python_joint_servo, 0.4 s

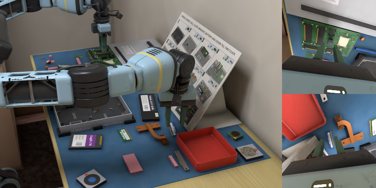R joints 128 28 -106 55 -77 83 -52, 669 -274 43, 0 1 -100, -98 21 1, 34. L joints 124 48 -92 81 -88 91 33, 594 341 60, 0 1 -100, 1 -100 -1, 30. Torso joints 343. Base. Camera 223 -1200 734, 29 82 -50, 94 -33 1
right.servo_j([2.241, 0.484, -1.850, 0.959, -1.344, 1.450, -0.909])
right.gripper.move(0.034)
left.servo_j([2.171, 0.838, -1.604, 1.408, -1.544, 1.588, 0.579])
left.gripper.move(0.030)
torso.move(0.343)
base.move(0.000, 0.000, 0.000)

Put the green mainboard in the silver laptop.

left.servo_j([2.158, 0.841, -1.606, 1.416, -1.556, 1.567, 0.582])
